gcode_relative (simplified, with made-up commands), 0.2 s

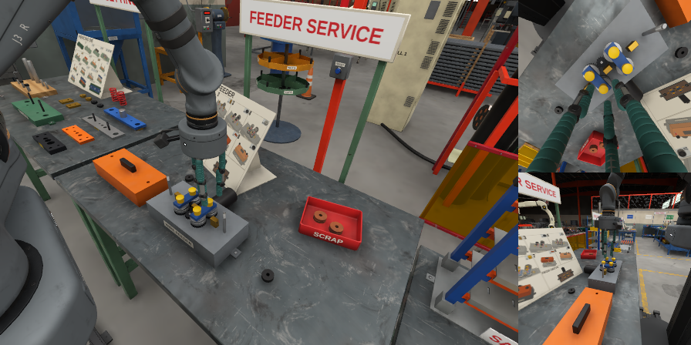R 450 122 952, 1 0 -100, -11 99 0, 42. Base. Camera 178 -286 1385, 60 53 -60, 70 -71 7

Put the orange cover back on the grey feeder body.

G91 G1 X-6.2 Y31.2 Z14.4 A0.1 B-0.1 C-3.1 S45.2
